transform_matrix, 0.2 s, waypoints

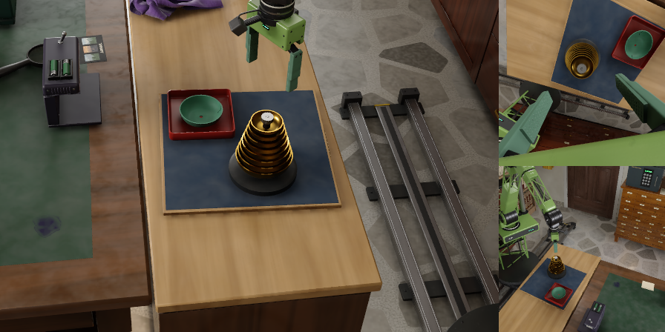R 739 56 301, 0 0 -100, 88 -48 -1, 104. Camera 399 1276 1332, 20 -67 -72, -94 -34 5
matrix: 0.476 0.880 -0.005 0.739 0.880 -0.476 0.003 0.056 0.000 -0.005 -1.000 0.301; gripper: 0.104

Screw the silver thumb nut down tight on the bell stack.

done
